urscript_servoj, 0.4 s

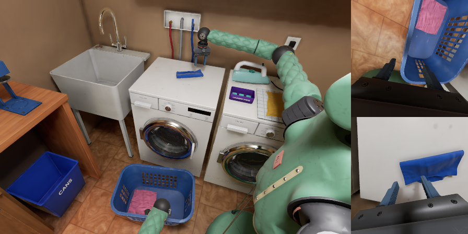R joints 114 86 -109 88 91 -94 -123, 649 -808 942, 0 0 -100, 83 56 0, 58. L joints 61 35 -114 105 -130 49 -77, 544 61 390, 4 -19 -98, 27 -94 20, 71. Torso joints 548. Camera 365 422 1549, 26 -69 -68, -93 -38 3
servoj([1.9820, 1.5011, -1.8993, 1.5294, 1.5938, -1.6438, -2.1401]) # right
rq_move(120) # right
servoj([1.0731, 0.6064, -1.9980, 1.8281, -2.2729, 0.8561, -1.3498]) # left
rq_move(90) # left
set_torso([0.548])

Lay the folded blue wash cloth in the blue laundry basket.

servoj([1.8973, 1.5217, -1.9138, 1.5515, 1.5936, -1.5328, -2.1454]) # right
